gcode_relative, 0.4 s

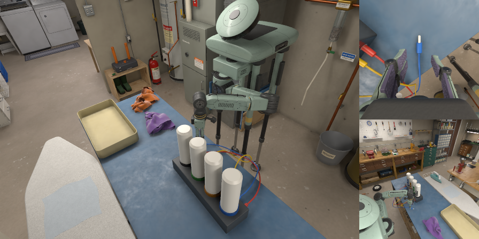R 570 160 68, 1 0 -100, -75 -67 -1, 50. Base. Camera 1132 824 922, -42 -65 -64, -79 61 -9

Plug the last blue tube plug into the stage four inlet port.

G91 G1 X-0.6 Y0.7 Z-14.8 A0.0 B0.0 C0.0 S28.4
